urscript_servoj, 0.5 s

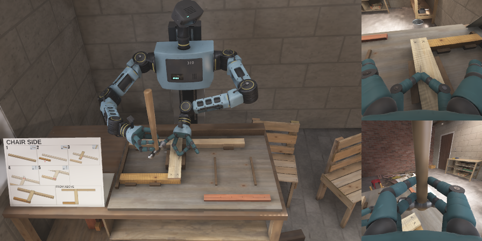R joints 60 38 -50 74 134 -35 20, 678 -96 247, 52 85 0, 85 -52 1, 16, tips 19 -16 130, 19 17 130, -19 17 130, -19 -17 130. L joints 84 23 -101 108 -160 72 2, 566 -14 84, 83 -16 -53, -19 -98 0, 112, tips 19 91 116, 19 -91 117, -19 -7 128, -19 3 129. Torso joints 612. Base. Camera 1602 116 1083, -79 -8 -61, -6 100 -6
servoj([1.0425, 0.6630, -0.8668, 1.3000, 2.3459, -0.6165, 0.3492]) # right
rq_move(218) # right
set_thumb([0.019, -0.016, 0.130]) # right
set_index([0.019, 0.017, 0.130]) # right
set_middle([-0.019, 0.017, 0.130]) # right
set_ring([-0.019, -0.017, 0.130]) # right
servoj([1.4629, 0.4002, -1.7691, 1.8796, -2.7910, 1.2488, 0.0395]) # left
rq_move(0) # left
set_thumb([0.019, 0.091, 0.116]) # left
set_index([0.019, -0.091, 0.117]) # left
set_middle([-0.019, -0.007, 0.128]) # left
set_ring([-0.019, 0.003, 0.129]) # left
set_torso([0.612])
set_base([0.000, 0.000, 0.0000])

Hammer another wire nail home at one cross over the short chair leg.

servoj([1.0432, 0.6642, -0.8671, 1.3021, 2.3461, -0.6154, 0.3514]) # right
rq_move(252) # right
set_thumb([0.019, 0.009, 0.117]) # right
set_index([0.018, -0.019, 0.108]) # right
set_middle([-0.020, -0.021, 0.105]) # right
set_ring([-0.020, 0.019, 0.108]) # right
servoj([1.4556, 0.3849, -1.7678, 1.8974, -2.7958, 1.3072, 0.0676]) # left
set_index([0.019, -0.090, 0.116]) # left
set_middle([-0.019, -0.001, 0.129]) # left
set_ring([-0.019, 0.009, 0.130]) # left
